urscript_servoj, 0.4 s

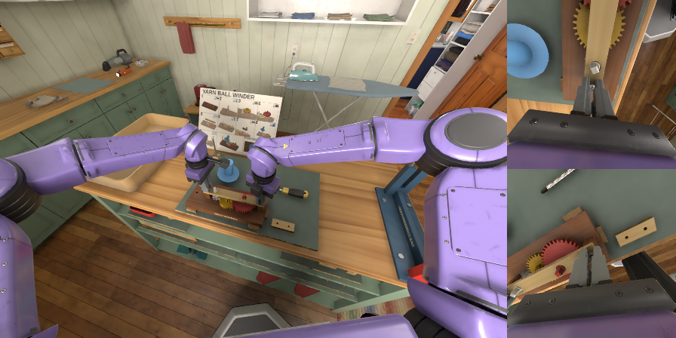R joints 124 26 56 107 94 78 85, 456 -72 100, 1 1 -100, -65 -76 -1, 9. L joints 116 29 60 91 87 87 -88, 535 121 101, 1 -1 -100, -90 43 -1, 9. Torso joints 736. Base. Head -6 46. Camera 130 -9 593, 69 -7 -72, -11 -99 0
servoj([2.1635, 0.4482, 0.9812, 1.8676, 1.6331, 1.3598, 1.4912]) # right
rq_move(229) # right
servoj([2.0159, 0.5083, 1.0445, 1.5932, 1.5228, 1.5158, -1.5326]) # left
rq_move(229) # left
set_torso([0.736])
set_base([0.000, 0.000, 0.0000])
set_head([-0.1077, 0.8001])

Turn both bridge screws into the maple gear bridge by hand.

servoj([2.1952, 0.4192, 0.9491, 1.8713, 1.6553, 1.3349, 2.4853]) # right
rq_move(255) # right
servoj([2.0163, 0.5020, 1.0378, 1.5817, 1.5394, 1.5164, -2.5673]) # left
rq_move(254) # left
set_base([0.000, 0.000, 0.0005])
